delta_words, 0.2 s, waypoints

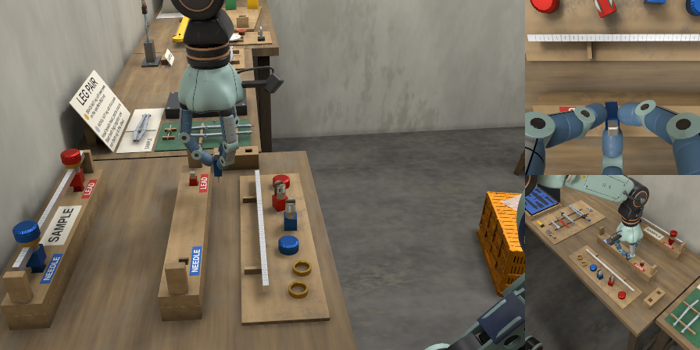R -80 366 687, 0 100 1, -46 1 -89, 12, tips 0 -14 146, 12 7 146, -12 7 145. Camera 477, -2 50 86, 100 3 0

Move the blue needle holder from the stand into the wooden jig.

R left 26 near 115 tipnear 1 ccw 1 close 12t500502499i497498498m502498499
